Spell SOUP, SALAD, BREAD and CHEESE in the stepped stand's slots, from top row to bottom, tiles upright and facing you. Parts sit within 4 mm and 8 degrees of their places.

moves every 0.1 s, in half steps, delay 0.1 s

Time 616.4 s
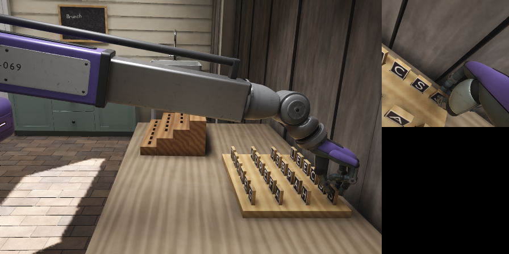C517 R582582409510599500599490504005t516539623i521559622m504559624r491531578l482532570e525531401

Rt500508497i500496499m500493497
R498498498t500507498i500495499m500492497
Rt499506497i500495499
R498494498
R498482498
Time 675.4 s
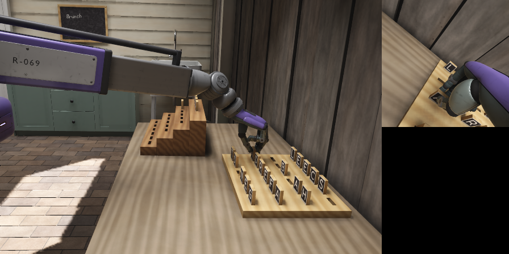C517 R549582470510599501599490504004t515539622i521559622m503557624r491531578l482532570e495530452

R498496498
R498482498t499502500i500496499m501499499
R498460500t499503499i500494498m501500499
R494432504t499505499
R486412514500500498500t499508498i500496499m500499499
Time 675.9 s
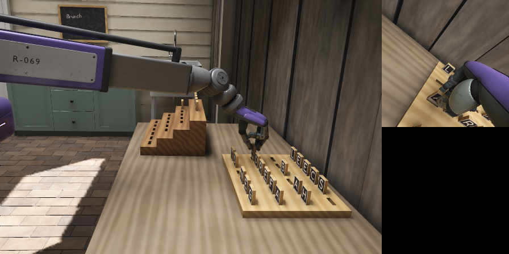C517 R548576471510599501599490504005t515537623i521556621m504558624r491531578l482532570e494523452

R472408532t500511497i499497499m500496498
R460412548498500498500t501512496m500493497
R448426562498500496500
R440438570498500494500
R436450576496500492500
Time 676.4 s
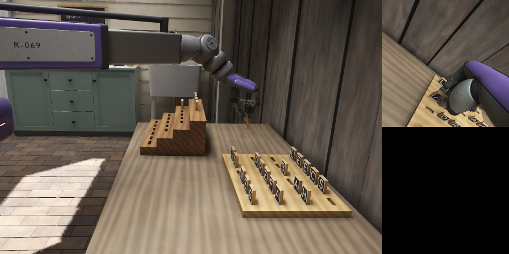C517 R537553485514599499599486504004t515539623i521558622m504558624r491531578l482532570e483506465

R434458580496498492500
R432466584496498490500
R430470584496498490500
R430474584496500490500
R430476584496500490500
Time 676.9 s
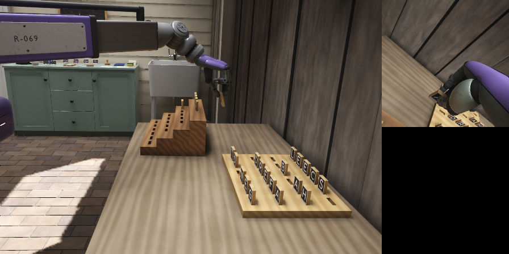C517 R521544506522597496597478506004t515539623i521558622m504558624r491531578l482532570e464501486

R430478586494498490500
R430480586494498490500
R430488584496498492500
R430498584498498494500
R432516582498500496500
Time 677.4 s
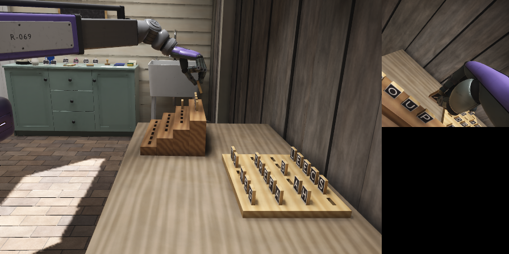C517 R500540532531595491595469508004t515539623i521558622m504558624r491531578l482532570e446501508

R440538574500500496500
R456564554
R472580534
R488570514
R496546502
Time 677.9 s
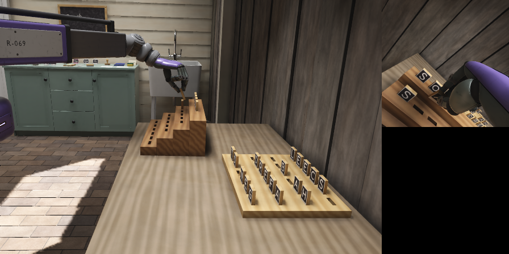C517 R490555545533594491594467508004t515539623i521558622m504558624r491531578l482532570e437516520

R500522496
hold
R500498498
hold
R500498498498500502500
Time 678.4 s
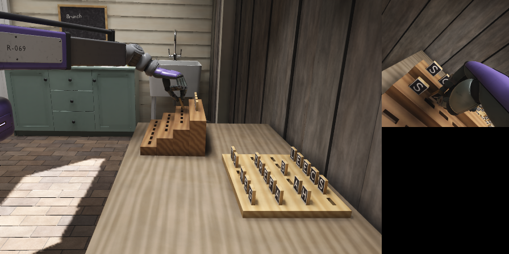C517 R490560545533594491594468508004t515539623i521558622m504558624r491531578l482532570e437519520

R502502500496502514500
R504504502494506524500
R504504500496504518500
R500504500
R496502500
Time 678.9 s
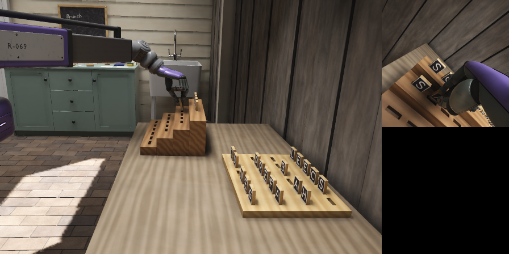C517 R490561545521597487598479507004t515539623i521558622m504558624r491531578l482532570e442516523

R496500502
R494500502
R496500502500500502500
R504502498506502514500
R516506492512504526500
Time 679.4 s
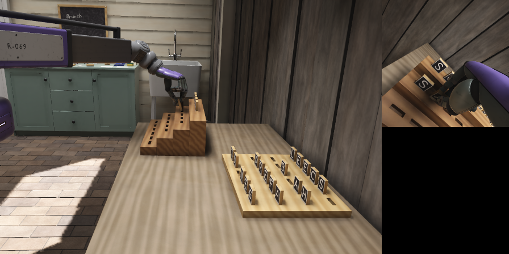C517 R489562546517598488598483506004t515539623i521558622m504557624r491531578l482532570e443515523

R518510488516502526500t499502499i501497500
R516510488516500518500t499503498
R508506490510500510500t499503497
Rt500505497i500495499
R498498498502500500500t500508496i499495498
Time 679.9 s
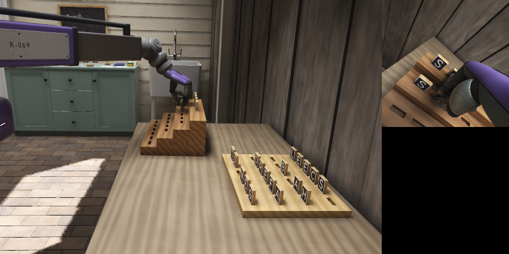C517 R492564544503600498600497504004t514537622i522556622m504556623r491531578l482532570e451513518

R498498498t501511496i499495498
hold
Rt498492500i500505501m500504500
hold
Rt499492500i499504501m501504500
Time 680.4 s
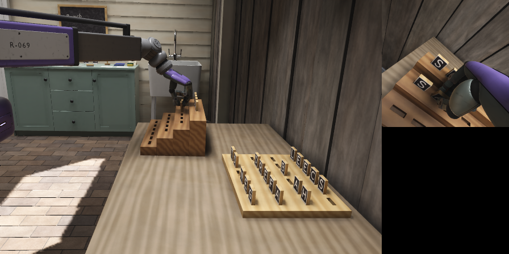C517 R492564544503600499600497504012t513533622i521560622m504559623r491531578l482532570e451513517

Rt499495500i500505501m500504500
Rt500499500
Rt500501500i500502500m500503500
Rt500502500
Rm500501500
Ri500498500
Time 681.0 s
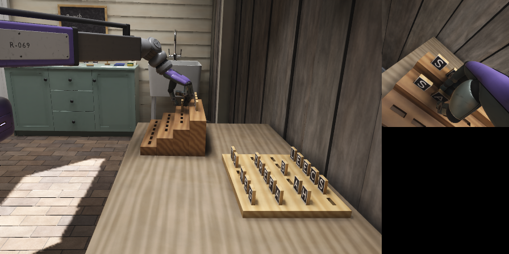C517 R492564544503600499600497504019t512530622i521564623m504564623r491531578l482532570e451513517

Ri500497500
Ri500498500
Ri500501500
hold
hold
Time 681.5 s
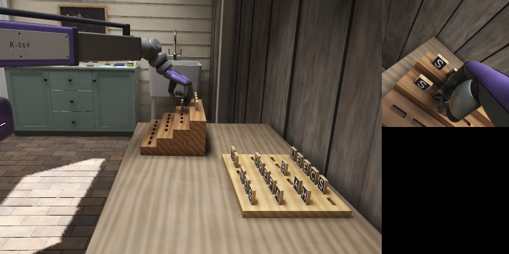C517 R492564544503600499600497504018t512530622i521563623m504564623r491531578l482532570e451513517

hold
R500498498
R500500496
hold
R500498498
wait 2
R500482498t503499500i503502500m502502500
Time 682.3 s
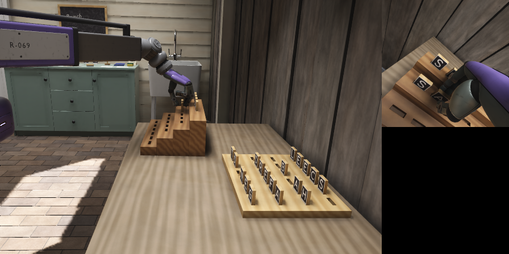C517 R492565544503600499600497504018t512530622i521564623m504564623r491531578l482532570e451514517

R502464496
R508440490
R520426480
R544432462
R564452444
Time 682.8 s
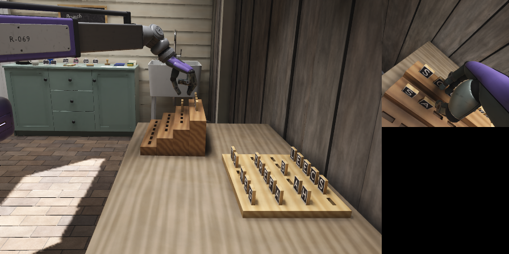C517 R497550540503600499600497504021t515529622i524565623m506566623r491531578l482532570e455501513

R574478436
R578498432500500498500
R580512432500500496500
R578518432
R578524432500500496500
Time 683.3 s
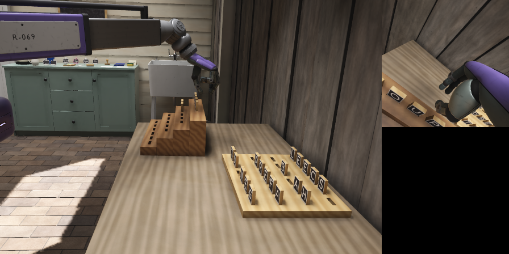C517 R519550522504600499600496504021t515529622i524565623m506566623r491531578l482532570e473501498

R574526434500500496500
R574526434502500496500
R576526434502500496500
R576526432500500494500
R576526434
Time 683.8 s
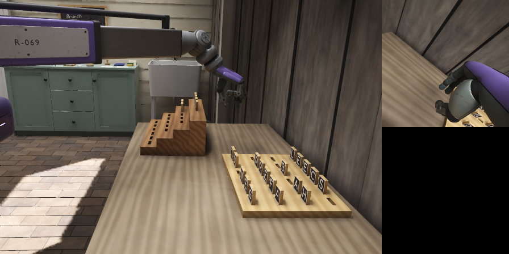C517 R540558505507600500600493504021t515529622i524565623m506566623r491531578l482532570e490509483

R576524434500502496500
R576526434502502496500
R576526432502500496500
R574524434
R574524434
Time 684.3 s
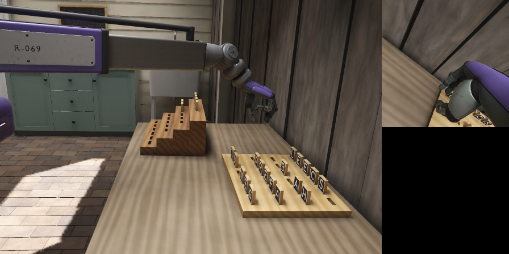C517 R561565487509600500599491504021t515529622i524565623m506566623r491531578l482532570e508516468

R576526434500500498500
R572528438
R562530444
R542530460
R522524478
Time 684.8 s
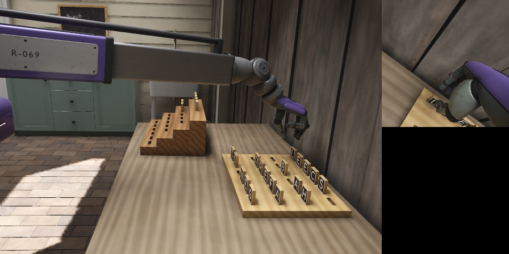C517 R579575472510600500599490504021t515529622i524565623m506566623r491531578l482532570e524524456

R506514492
hold
R498496498
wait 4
R498496500
hold
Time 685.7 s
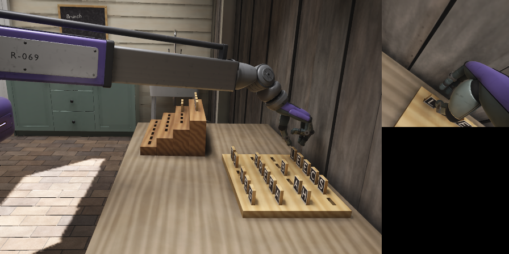C517 R580576472510599500599490504021t515529622i524565623m506566623r491531578l482532570e525526455

hold
hold
R496512498
R496528498
R498528498
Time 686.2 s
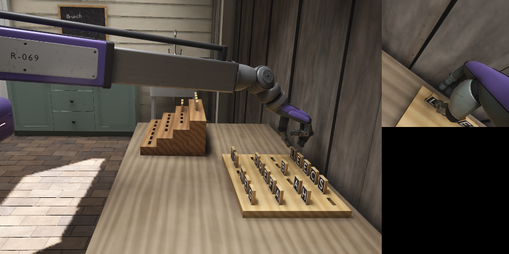C517 R580580472510599500599490504021t515529622i524565623m506566623r491531578l482532570e525528455

R498520498
R498508498
hold
hold
Rt501507501i498497500m498497501
Rt500507501
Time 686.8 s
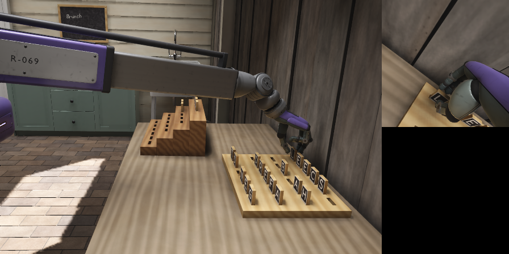C517 R580582472510599500599490504019t515531622i523565623m506565623r491531578l482532570e525531455

Rt500508500m498496500
Rt500506499i499497499m499496500
Ri499497499
R498498498i500497500m500496500
Rt500502500i500497499m500495499
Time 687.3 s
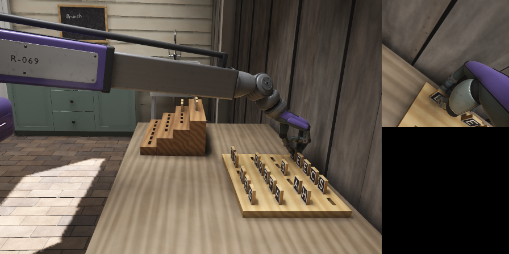C517 R579582472510599500599490504006t516539622i521560622m504559624r491531578l482532570e525531455

Rt500504500m500495499
Rt500506499i500497499m501494498
Rt500508498i500497500m501494498
Rt500508497m501493497
hold
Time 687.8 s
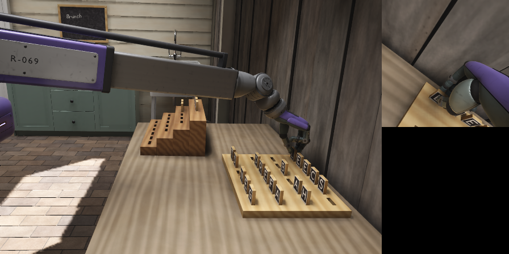C517 R579582472510599500599490504004t516539623i522559622m504558624r491531578l482532570e525531455

R500496498t499506498i499496499m500492497
R500482498
R496462500
R480440510
R462426522
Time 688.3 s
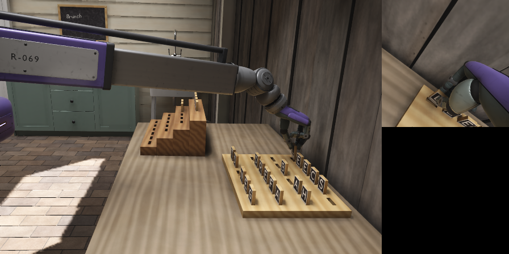C517 R578575473510599500599490504004t515538623i521558622m504555623r491531578l482532570e523525456

R442432536500500498500
R426444548
R416454556498500496500
R414460556498500496500
R412462556498500494500
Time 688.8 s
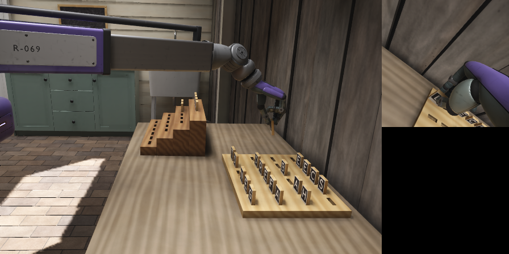C517 R559561486513599499599487504004t515538623i521558622m504555623r491531578l482532570e504513467

R412460556496500494500
R412462556496498492500
R412462558496498492500
R412462558496498492500
R412462556496500490500
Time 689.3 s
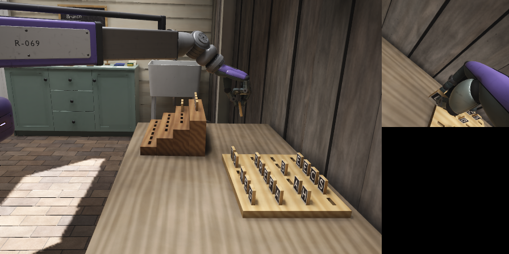C517 R535551502521598496598479506004t515538623i521558622m504555623r491531578l482532570e480507481

R412462556496500490500
R412462558496498492500
R412466558496498492500
R412470556496500492500
R412478556496500494500
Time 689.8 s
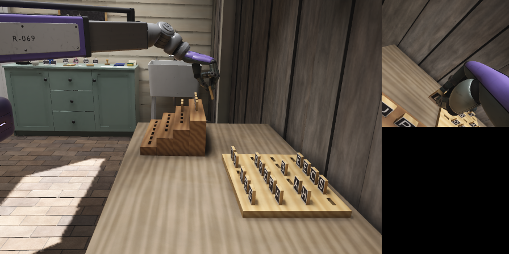C517 R512541517530595492595471507004t515538623i521558622m504555623r491531578l482532570e456502495

R410488560498498496500
R414512556498498496500
R424538550
R448566534
R472580518500500500500
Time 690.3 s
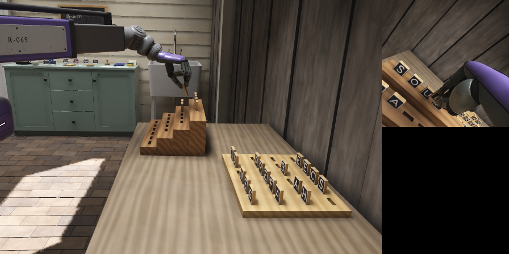C517 R491548531533594490594468508004t515538623i521558622m504555623r491531578l482532570e438509507

R488570506
R498546500
R500522496
hold
hold
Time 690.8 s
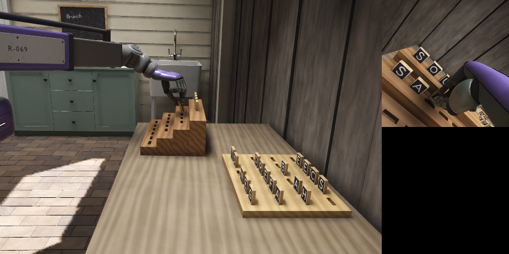C517 R490560532533594490594468508004t515538623i521558622m504555623r491531578l482532570e436519508

hold
hold
hold
R502498498
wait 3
R502500498500494506500
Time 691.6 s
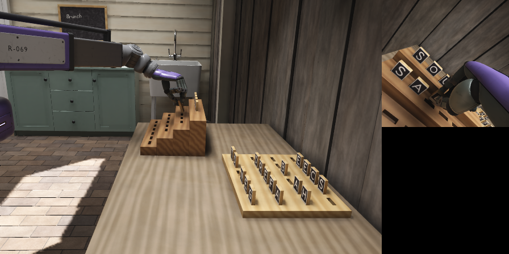C517 R490560532533594490594468508004t515538623i521558622m504555623r491531578l482532570e437518508

R504500498500490512500
R504500496500488516500
R502500498500488514500
R502502498500492508500
R502504498
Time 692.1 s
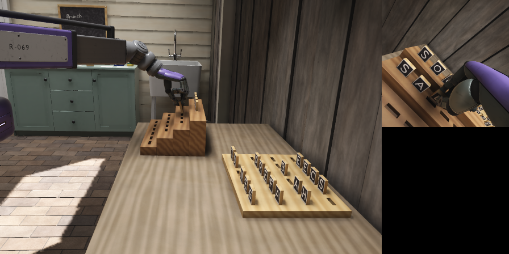C517 R491561532523597493596478518004t515538623i521558622m504555623r491531578l482532570e441515505

R500504498
R498504498
R498502500
R496500502
R494500504
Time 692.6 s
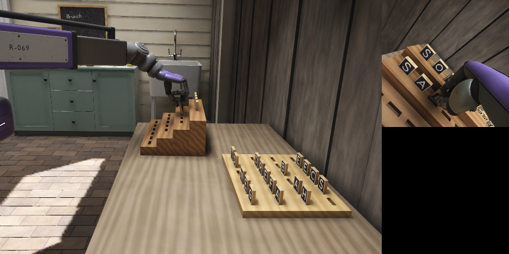C517 R490562532523597493596478518004t515537623i521558622m504555623r491531578l482532570e441516505

R496500502500500502500
R506504498506502514500
R516506492512502526500
R518510488516502526500
R514512486516500518500
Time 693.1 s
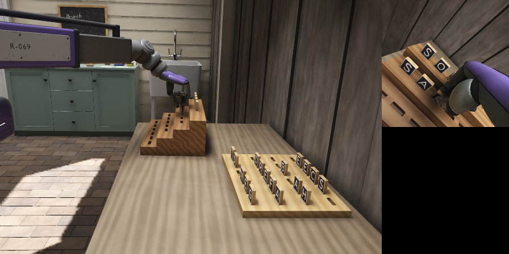C517 R492564532509600500598491515004t515537623i521557622m504555623r491531578l482532570e448514502

R506508490510500510500
hold
hold
Rt498492500i500503501m500504500
Rt499493499
Rt499493499i499503500
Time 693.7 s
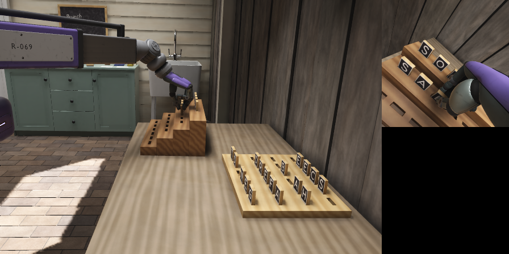C517 R493565531504600504599495515011t514532623i521559622m504557623r491531578l482532570e450514500

Rt499493500i500503501m500504500
Rt499498500i500503501
Ri501503501m500504500
Rt500502499m500503500
Rt500502499
